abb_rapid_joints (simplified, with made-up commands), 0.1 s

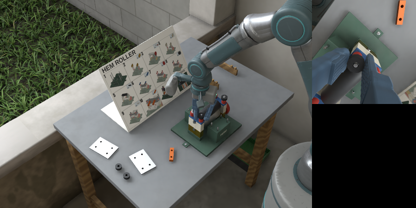R joints -15 25 116 0 39 74, 488 127 151, 0 0 -100, 85 52 0, 24. Torso joints 193. Base. Camera -177 817 1189, 56 -42 -72, -62 -78 -3
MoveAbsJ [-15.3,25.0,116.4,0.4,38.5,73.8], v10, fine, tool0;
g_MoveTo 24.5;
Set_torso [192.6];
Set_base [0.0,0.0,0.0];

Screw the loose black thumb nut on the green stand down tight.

MoveAbsJ [-14.8,24.8,116.6,-0.4,38.4,104.9], v40, fine, tool0;
g_MoveTo 0.0;
Set_base [-0.1,-0.1,0.0];
